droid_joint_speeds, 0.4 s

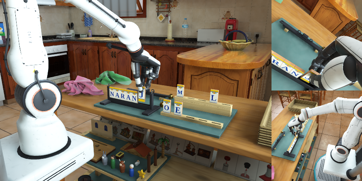R joints 17 -7 128 17 29 -42, 545 -84 122, 0 0 -100, 100 -1 0, 4, tips 21 53 177, 34 78 178, 9 79 178, -15 61 80, -31 60 72. Torso joints 395. Camera -351 -650 425, 79 54 -29, 56 -83 -1

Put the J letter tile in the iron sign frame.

[0.01, 0.01, 0.00, 0.02, -0.01, -0.02, 1.00, 0.000, 0.000, 0.000, 0.000, 0.000, 0.000, 0.000, 0.000, 0.000, 0.000, 0.000, 0.000, 0.000, 0.000, 0.000, 0.000]
